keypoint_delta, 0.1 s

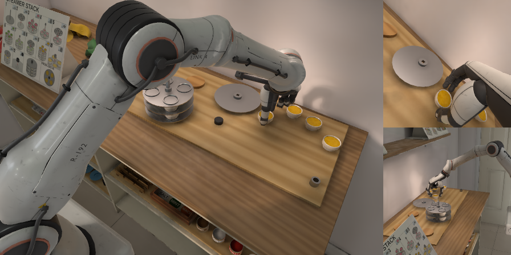R 267 615 698, 0 100 0, 40 0 92, 60, tips 22 25 177, 34 107 178, 9 107 178, -14 57 94, -30 55 84. Base. Camera 1514, 1 70 71, 100 -1 0

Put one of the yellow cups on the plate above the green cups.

R500508500498500496502500505t500500500i500500500m500500500r500500500l500500499 B500500500
